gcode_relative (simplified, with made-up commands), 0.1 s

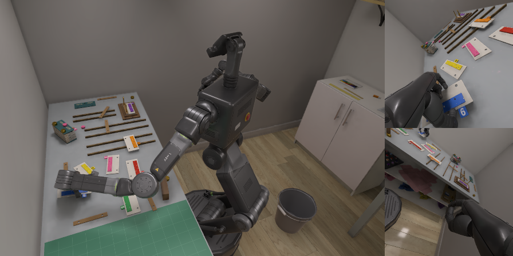R 328 -380 967, 0 0 -100, 65 76 0, 0, tips 33 78 94, 29 110 121, 6 40 64, -10 38 58, -22 38 54. L 378 604 860, 3 -2 -100, -85 52 -4, 33, tips 15 -14 113, 15 -80 114, 6 -45 65, -10 -42 57, -22 -41 52. Base. Camera -430 938 1811, 43 -67 -61, -81 -58 6

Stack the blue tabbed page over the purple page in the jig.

T2 G91 G1 X1.3 Y-2.2 Z2.7 A0.0 B0.0 C0.5 S18.2
